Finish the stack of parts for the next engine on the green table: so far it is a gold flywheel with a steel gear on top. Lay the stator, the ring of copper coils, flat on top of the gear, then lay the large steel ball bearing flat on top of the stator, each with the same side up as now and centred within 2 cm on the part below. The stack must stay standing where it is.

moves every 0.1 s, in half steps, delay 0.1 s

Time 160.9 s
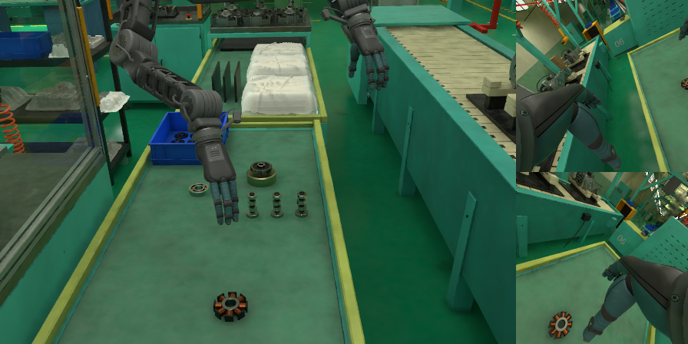C528 R478642474500600500533500405096t515488623i521606624m504606625r487607622e415580568 L569600562500600500464500593096t515512623i521394624m504394625r487393622e585588665

R500552500e503544501 L500554500e499544506
R500550500e501544502 L500550500e499544503
R500546500e501544502 L500546500e499544503
R500542500e500542500 L500542500e500542500
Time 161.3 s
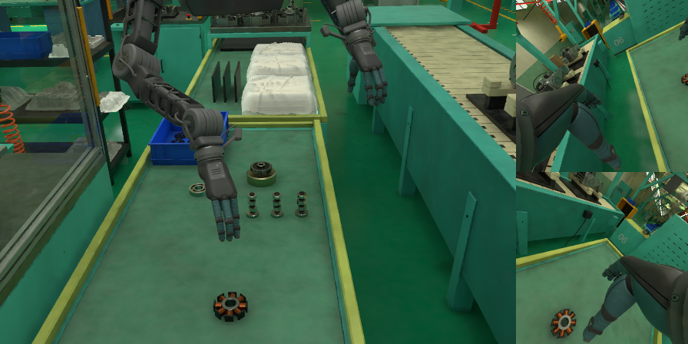C528 R478653474500600501532501405096t515488623i521606624m504606625r487607622e415589568 L569611562500600500464500593096t515512623i521394624m504394625r487393622e585598666

R500542500e500542500 L500542500e500542500
R500542500e500542500 L500542500e500542500
R500540500e498542501 L500540500e500542500
R500542500e498542501 L500540500e500542500
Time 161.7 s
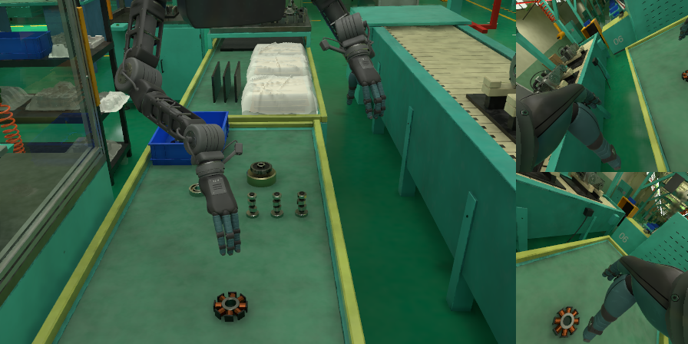C528 R478662474500600500533501405096t515488623i521606624m504606625r487607622e415598568 L569620562500600500464500593096t515512623i521394624m504394625r487393622e585607666

R500540500e498542501 L500540500e500542500
R500542500e500542500 L500542500e500542500
R500540500e498542501 L500540500e500542500
R500542500e500542500 L500542500e500542500
